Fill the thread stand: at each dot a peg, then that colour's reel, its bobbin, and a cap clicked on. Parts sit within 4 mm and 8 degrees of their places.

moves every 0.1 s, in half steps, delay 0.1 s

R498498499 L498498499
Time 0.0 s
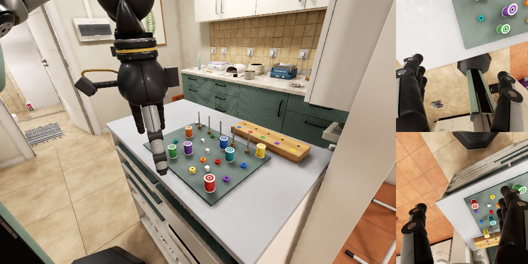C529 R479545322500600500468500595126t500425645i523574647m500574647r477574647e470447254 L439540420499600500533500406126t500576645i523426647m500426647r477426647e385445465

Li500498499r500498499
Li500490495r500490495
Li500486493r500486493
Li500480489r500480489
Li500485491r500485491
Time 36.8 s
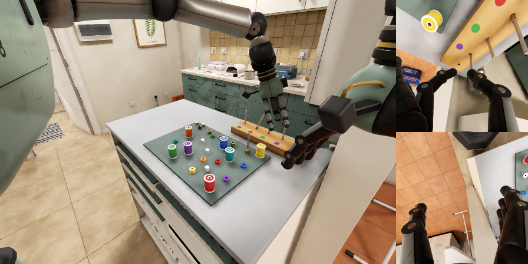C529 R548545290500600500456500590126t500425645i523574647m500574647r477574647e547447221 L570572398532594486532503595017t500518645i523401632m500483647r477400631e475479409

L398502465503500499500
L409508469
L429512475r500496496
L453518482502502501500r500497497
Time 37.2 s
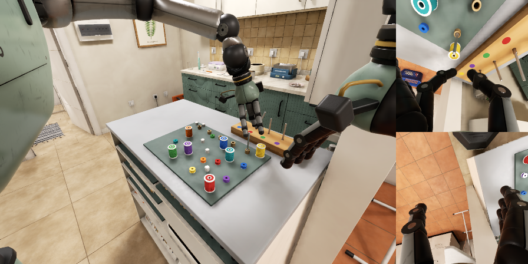C529 R548545290500600500456500590126t500425645i523574647m500574647r477574647e547447221 L546573391533594488532501595017t500518645i523398629m500483647r477400632e458477421

L474518490
L489510496
Lr500497498
hold
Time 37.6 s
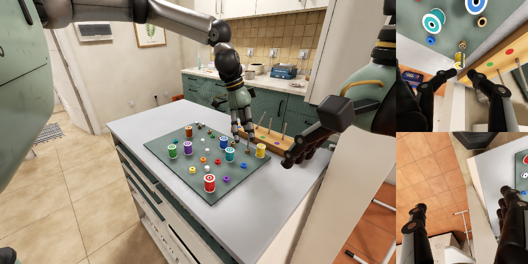C529 R548545290500600500456500590126t500425645i523574647m500574647r477574647e547447221 L541576389533594489532500595017t500518645i523398629m500483647r477401632e454479423

Lr500497497
hold
hold
L501500498
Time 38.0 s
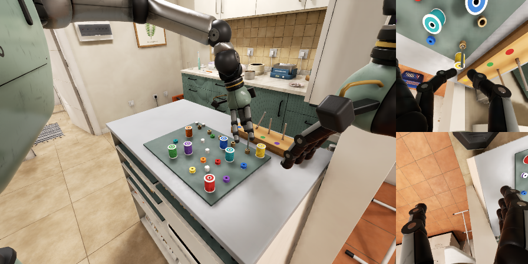C529 R548545290500600500456500590126t500425645i523574647m500574647r477574647e547447221 L541576389533594488532500595017t500518645i523398629m500483647r477398629e454479423

hold
hold
hold
L499510497
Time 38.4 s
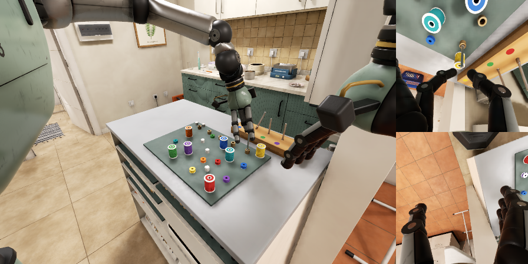C529 R548545290500600500456500590126t500425645i523574647m500574647r477574647e547447221 L542577389533594488533500595017t500518645i523398629m500483647r477397629e454479423

L499522497t500498500m500502500
L499524497t500495500m500505500
L498516499
L498510499t500495500m500505500
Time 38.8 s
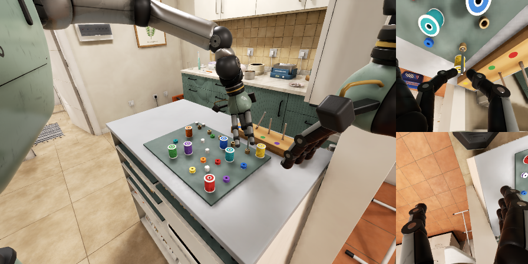C529 R548545290500600500456500590126t500425645i523574647m500574647r477574647e547447221 L542581389532594488532500595012t500516645i523398629m500486647r477397629e455481422

Lt500495500m500505500
Lt500495500m500505500
Lt500495500m500505500
Lt500499500m500503499
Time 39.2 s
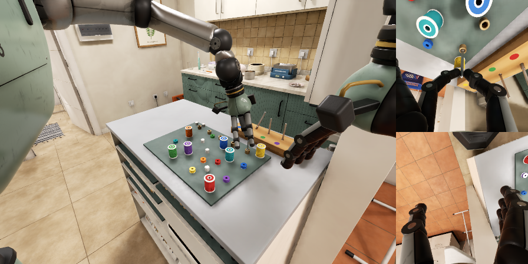C529 R548545290500600500456500590126t500425645i523574647m500574647r477574647e547447221 L542582389533594488533500595003t500511645i523398629m500490647r477397629e455482422

Lt500496498i500502502m500508496r500502502
Lt500493496i500506505m500512493r500506505
L498484499t500492496i500506505m500513494
L498466499t500491496i500506505r500506505
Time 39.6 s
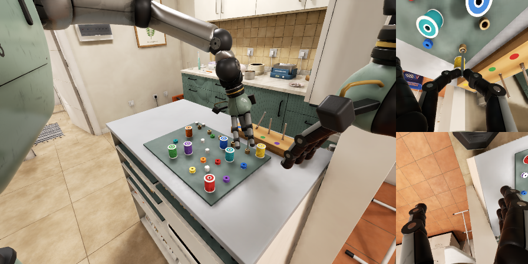C529 R548545290500600500456500590126t500425645i523574647m500574647r477574647e547447221 L542582389532594488533500595001t500511645i523401632m500492646r477400632e455482422

L499444497497500501500i500506505r500506505e497470501
L505430499i500507505r500506505e505460496
L542442499i500507505m500513494r500507505
L582464498497500501500i500507504r500507504
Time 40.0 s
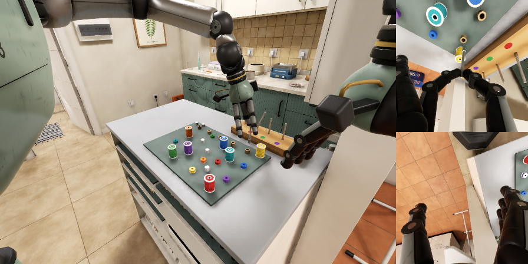C529 R548545290500600500456500590126t500425645i523574647m500574647r477574647e547447221 L544570389532594487532501595001t500510645i523408638m500491646r477407637e454476422

L605488498496500502500i500507504r500504503
L611502499i500506504r500505503
L609508498498500499500i500506503r500505503
L602508499498498499500r500501501
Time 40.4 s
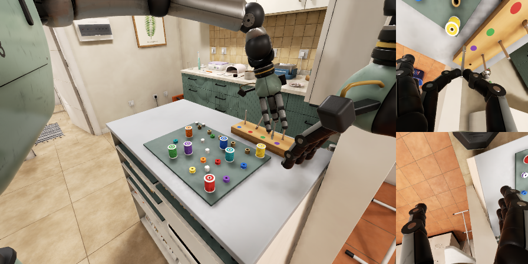C529 R548545290500600500456500590126t500425645i523574647m500574647r477574647e547447221 L567568389531594485533504594001t500510645i523415642m500491646r477413641e471476412

L590510501498498499500i500502501r500501500
L574512499498500499500i500503501
L551514499i500503501r500500499
L532514500r500503501
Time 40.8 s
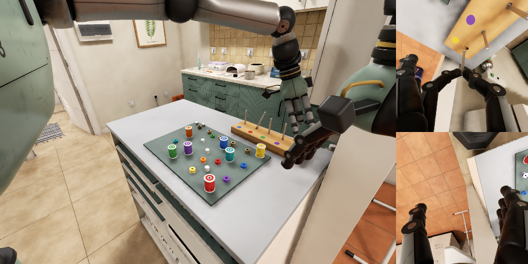C529 R548545290500600500456500590126t500425645i523574647m500574647r477574647e547447221 L584571388530594483532507594001t500510645i523419644m500491646r477416642e489481392

L512506502r500505502
hold
Lr500505502
hold
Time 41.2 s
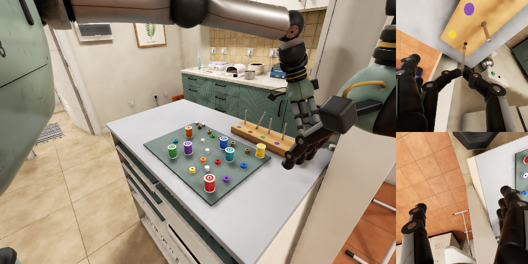C529 R548545290500600500456500590126t500425645i523574647m500574647r477574647e547447221 L589573388531594483532506594001t500510645i523422645m500491646r477420644e494485383

hold
hold
hold
L491498500
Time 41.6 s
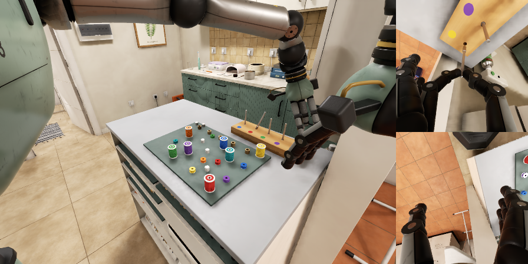C529 R548545290500600500456500590126t500425645i523574647m500574647r477574647e547447221 L589573388531594484532506595001t500510645i523422645m500491646r477422645e494485384

hold
hold
hold
hold
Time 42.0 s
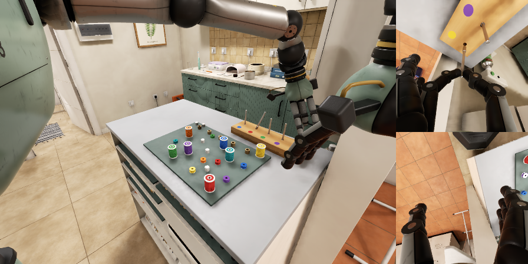C529 R548545290500600500456500590126t500425645i523574647m500574647r477574647e547447221 L589573389531594484532506595001t500510645i523422645m500491646r477422645e493484385

L495510497
L497522498498500499500
L497522498
L496514500
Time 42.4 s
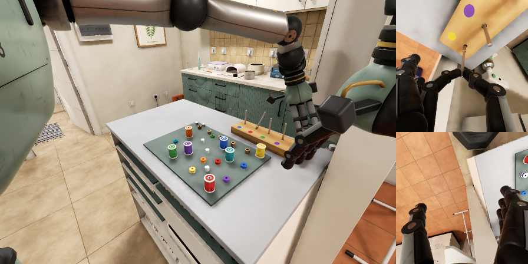C529 R548545290500600500456500590126t500425645i523574647m500574647r477574647e547447221 L589576388531593483532507594001t500510645i523422645m500491646r477422645e494486383

L493508500
hold
hold
hold
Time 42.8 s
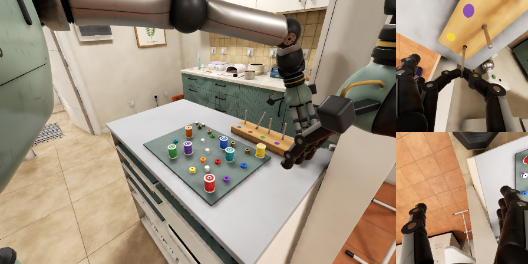C529 R548545290500600500456500590126t500425645i523574647m500574647r477574647e547447221 L589577388532593483532506594001t500510644i523422645m500491646r477422645e494488382

L493498500
L491494500
hold
hold
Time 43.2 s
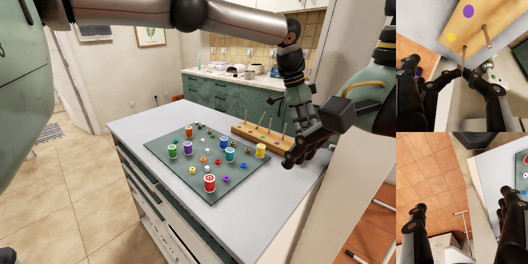C529 R548545290500600500456500590126t500425645i523574647m500574647r477574647e547447221 L589576389531593483532507594001t500510644i523422645m500491646r477422645e494487383

L492502498
L494506499
hold
hold
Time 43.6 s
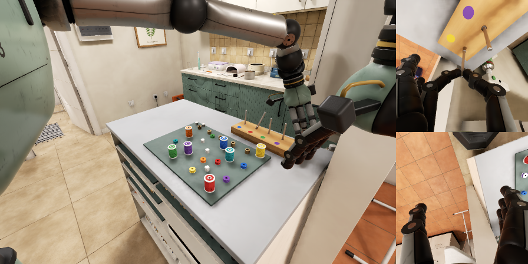C529 R548545290500600500456500590126t500425645i523574647m500574647r477574647e547447221 L589577389531593483532507594001t500510644i523422645m500491646r477422645e494488383

L493498500
hold
hold
hold
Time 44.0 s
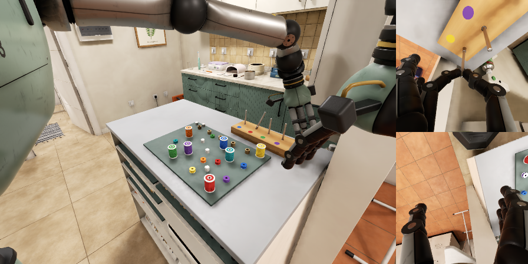C529 R548545290500600500456500590126t500425645i523574647m500574647r477574647e547447221 L589578389531593483532507594001t500510644i523422645m500491646r477422645e494488383

hold
L494506499
L494514499
L494518499
L494514499t500494497m500510496
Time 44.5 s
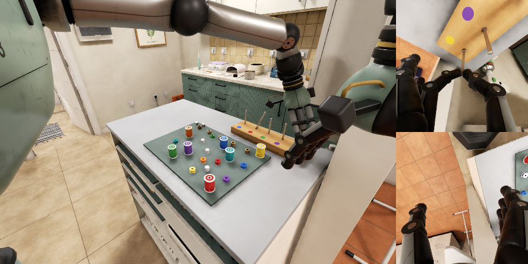C529 R548545290500600500456500590126t500425645i523574647m500574647r477574647e547447221 L589579389531593483532507594001t500510644i523422645m500491646r477422645e494489382

L492508498t500498499m500503499
L494502499t500501500m500499500
hold
Lt500501500
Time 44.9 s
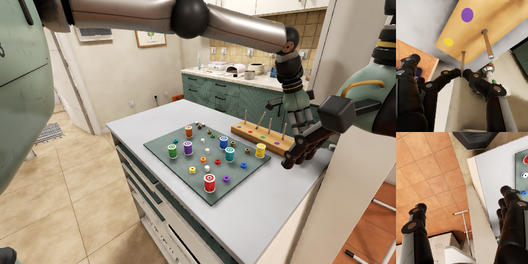C529 R548545290500600500456500590126t500425645i523574647m500574647r477574647e547447221 L589582389531593483532507594003t500511645i523422645m500490647r477422645e494491381

L494498499t500501500m500500499
Lt500504500i500498499m500497500r500498499
Lt500507500i500491495m500493500r500491495
L494492499t500503500i500488494m500497500r500488494
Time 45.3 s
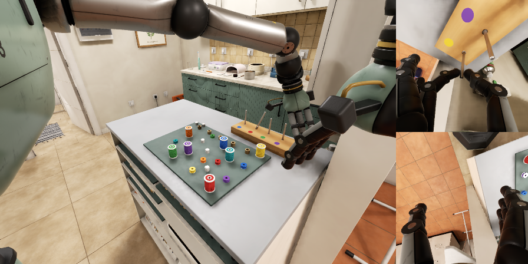C529 R548545290500600500456500590126t500425645i523574647m500574647r477574647e547447221 L589582389531593483532507594006t500512645i523422645m500489646r477422645e494491381

L494480499t500504500i500487492m500496500r500487493
L487468499t500506500i500488492m500495500r500486491
L468462503t500509500i500489492m500491500r500488491
L446466506502500501500t500512500m500489500r500491493
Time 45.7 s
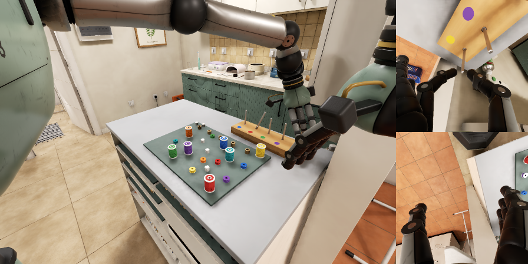C529 R548545290500600500456500590126t500425645i523574647m500574647r477574647e547447221 L589578389531593483532506594016t500517645i523408637m500484646r477408637e493488384

L420480512t500511500i500494496m500490500r500494495
L400496514503500499500i500496497
L393506515t500504500
L394510513i500499499r500499499
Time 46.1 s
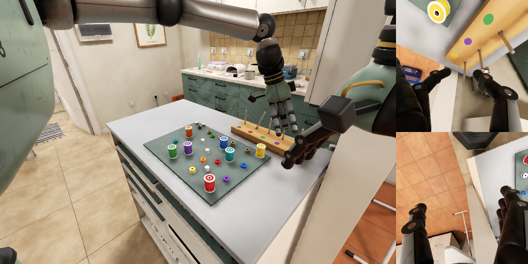C529 R548545290500600500456500590126t500425645i523574647m500574647r477574647e547447221 L573574391532594485532504595039t500529645i523398630m500472646r477399630e478483405

L396512512500502500500
L395516511i500498498
L396516512502500501500
L398516513502500501500
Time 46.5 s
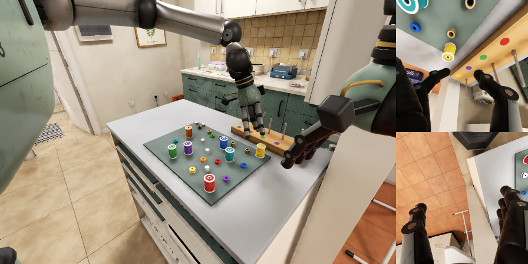C529 R548545290500600500456500590126t500425645i523574647m500574647r477574647e547447221 L548577395532594486532503595041t500530645i523399631m500471646r477398629e459483420

L396518512502500501500
L402524511503500499500
L416530510
L436532507
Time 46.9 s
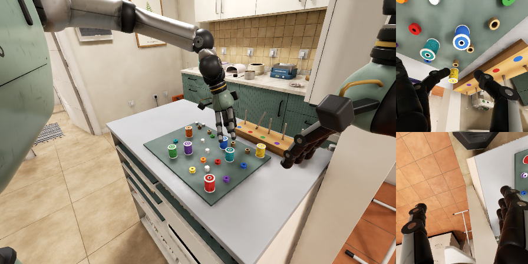C529 R548545290500600500456500590126t500425645i523574647m500574647r477574647e547447221 L527582398533594488532501595041t500530645i523399631m500471646r477398629e440485428

L465530505
L484526500502500501500e500502500
Le508502498
L499500497
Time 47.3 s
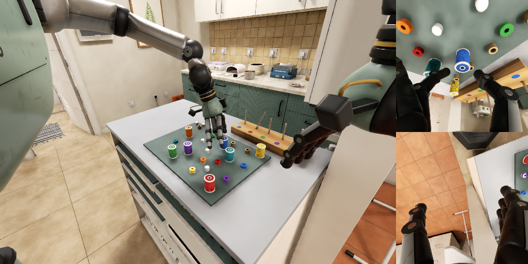C529 R548545290500600500456500590126t500425645i523574647m500574647r477574647e547447221 L520588399533594489532500595041t500530645i523399631m500471646r477398629e433487430

hold
hold
hold
L498498499
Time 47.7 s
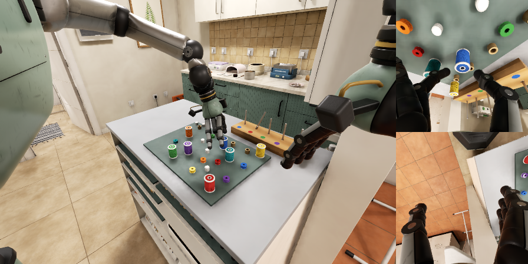C529 R548545290500600500456500590126t500425645i523574647m500574647r477574647e547447221 L520588400533594489532500595041t500530645i523399631m500471646r477398629e433488429

L501498498
L503498499
L501498498
hold
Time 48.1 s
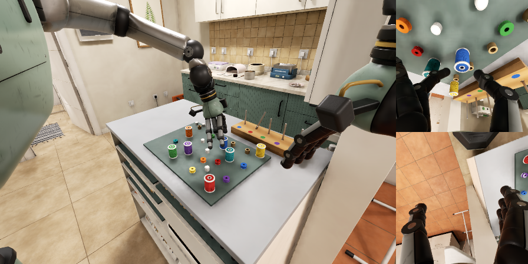C529 R548545290500600500456500590126t500425645i523574647m500574647r477574647e547447221 L520588400532594489532500595041t500530645i523399631m500471646r477398629e433488429

hold
L499512497
L499526497t500498500i500498498m500502500
L498526499t500495500m500505500
L498518499t500491500m500508500
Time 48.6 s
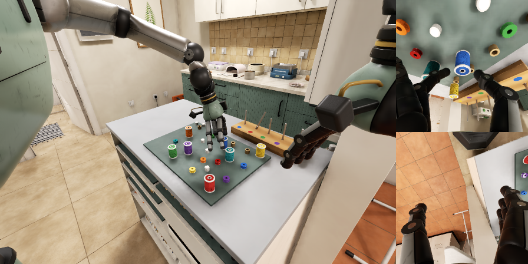C529 R548545290500600500456500590126t500425645i523574647m500574647r477574647e547447221 L520591399532594489532500595041t500530645i523399631m500471646r477398629e434489429

L498508496t500489500m500510500
L499502497t500498499i500498498m500503499
Lt500496498i500500499m500508497r500502502
Lt500493497i500503503m500514495r500504504
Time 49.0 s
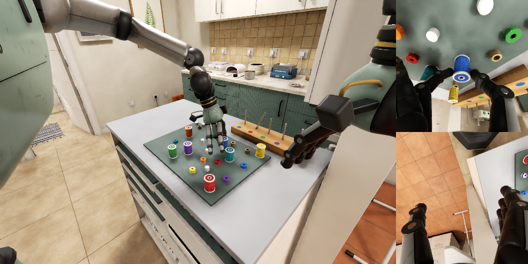C529 R548545290500600500456500590126t500425645i523574647m500574647r477574647e547447221 L520594400532594489532500595028t500523645i523400631m500477647r477398629e434490429

Lt500491497i500506505r500506505
Li500506505m500513496r500506505
L498496499i500506504m500513496r500506505
L498484499t500491498i500505503r500507505
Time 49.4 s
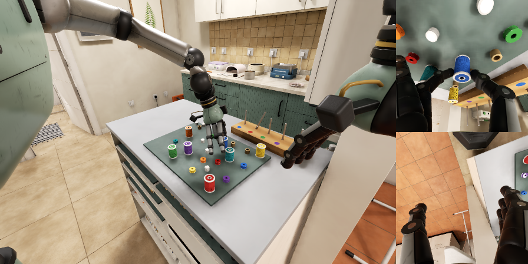C529 R548545290500600500456500590126t500425645i523574647m500574647r477574647e547447221 L520594400532594489532500595027t500524644i523404635m500479646r477402633e434491429

L502468504i500504503r500507505
L516458521i500506504r500507504
L530452540497500501500r500507504e514474499
L543448557i500502501r500507504e525470496
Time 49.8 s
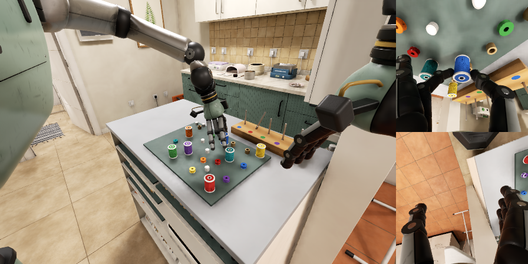C529 R548545290500600500456500590126t500425645i523574647m500574647r477574647e547447221 L522589402533594489532500595027t500523645i523411640m500479646r477411639e434488429

L552442566r500507504
L554442570i500501500r500507503
L556440571
L554442570499500502500i500503502r500504502
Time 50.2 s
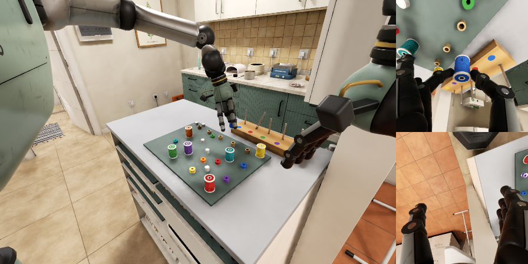C529 R548545290500600500456500590126t500425645i523574647m500574647r477574647e547447221 L533577415532594487532502595027t500523645i523414642m500479646r477419644e440482428

L554442570i500504502
L548452562500500500500
L541460553i500501500
L528478539500500500500i500501500
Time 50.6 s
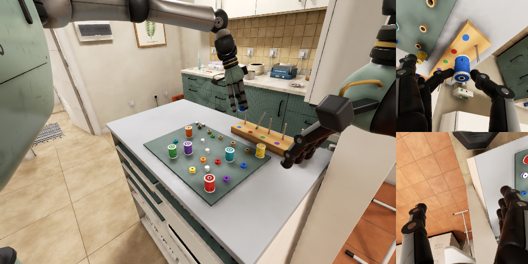C529 R548545290500600500456500590126t500425645i523574647m500574647r477574647e547447221 L545566431532594486532503595027t500523645i523419644m500479646r477422645e451478424

L518490524i500502501
L507498511
Li500503501
L497498498
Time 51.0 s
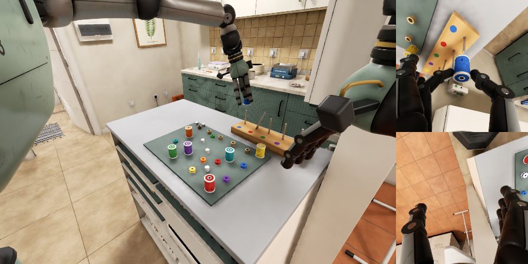C529 R548545290500600500456500590126t500425645i523574647m500574647r477574647e547447221 L550563437531594486532504595027t500523645i523420644m500479646r477423646e459477420

hold
L499500497
L499510497504500498500
L499522497506500497500
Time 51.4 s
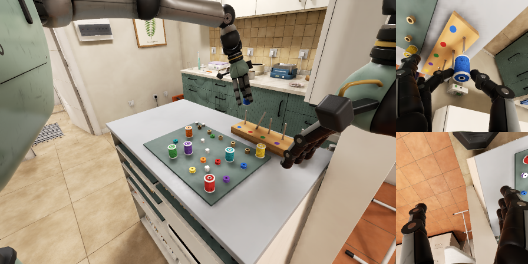C529 R548545290500600500456500590126t500425645i523574647m500574647r477574647e547447221 L550563437532594486532503595027t500523645i523422645m500479646r477423646e459477420

L498526499
L498524496
L498518496
L498516496
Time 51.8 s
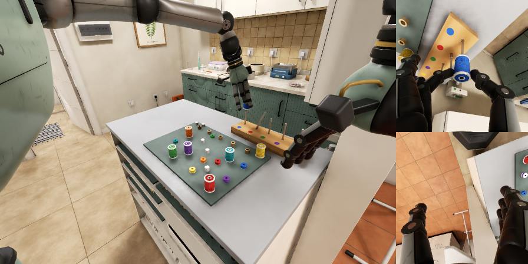C529 R548545290500600500456500590126t500425645i523574647m500574647r477574647e547447221 L550569437533594488532500595027t500523645i523422645m500479646r477423646e458480421

L497520498
L497526498
L499534497
L498544496
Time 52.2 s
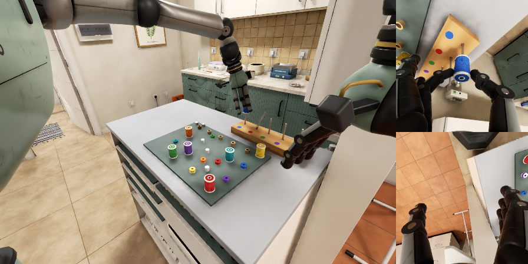C529 R548545290500600500456500590126t500425645i523574647m500574647r477574647e547447221 L550573437533594488532500595027t500523645i523422645m500479646r477423646e458482420

L497546498
L497542498
L499532497
L498524496
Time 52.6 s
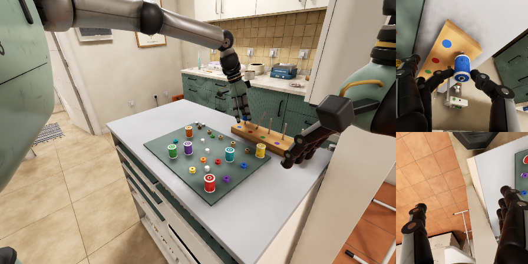C529 R548545290500600500456500590126t500425645i523574647m500574647r477574647e547447221 L550583437533594488532501595027t500523645i523422645m500479646r477423646e460488419

L497514498
L497508498t500493498m500510497
L498502499t500498499m500503499
L499500497t500501500m500499500
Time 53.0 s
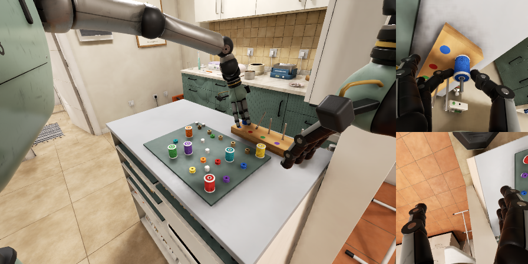C529 R548545290500600500456500590126t500425645i523574647m500574647r477574647e547447221 L550588437533594488532500595027t500523645i523422645m500479646r477423646e461490418

L498500496
Lt500501500
Lt500501500m500499500
Lt500503500m500497500
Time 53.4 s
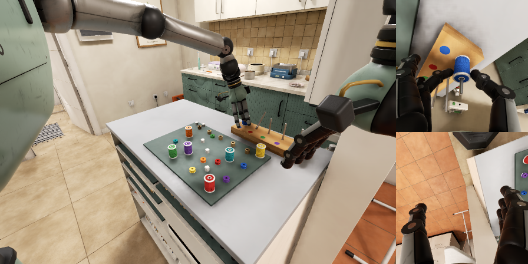C529 R548545290500600500456500590126t500425645i523574647m500574647r477574647e547447221 L550588437533594489532500595030t500525645i523422645m500477646r477423646e461491418

Lt500506500i500492496m500494500r500492496
L497492498i500484491m500495500r500486492
L497478498i500483490r500481488
L498460499i500484489r500485490e503472502
L498440499500504500500r500489492e503462502
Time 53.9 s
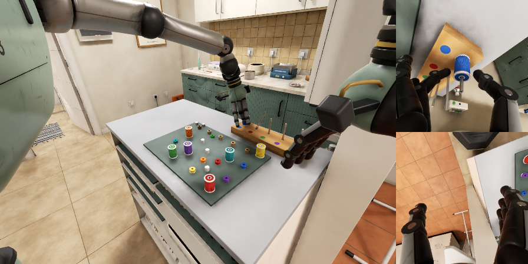C529 R548545290500600500456500590126t500425645i523574647m500574647r477574647e547447221 L550587437533594488532500595041t500530645i523410638m500472646r477411639e461490419

L494426490500508500500i500493494r500493494
L481430464500508500500i500496497r500495496
L467448437500508500500i500497498
L456474415500510500500
